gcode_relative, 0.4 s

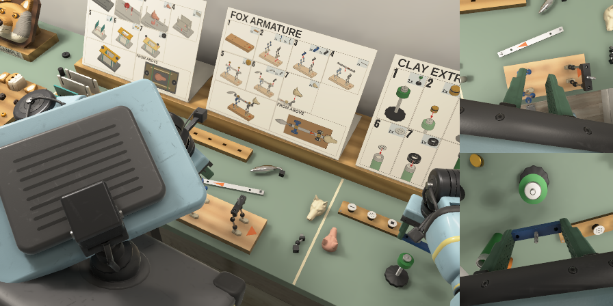R 588 -410 93, 0 0 -100, 6 100 0, 67. L 487 90 174, 39 -14 -91, -35 -94 -1, 30. Base. Camera -41 -302 991, 56 34 -76, 49 -87 -3

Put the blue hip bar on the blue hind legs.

T1 G91 G1 X0.0 Y0.0 Z0.0 A0.0 B0.0 C0.0 S57.3
M100 (base) 6.3 36.0 0.0
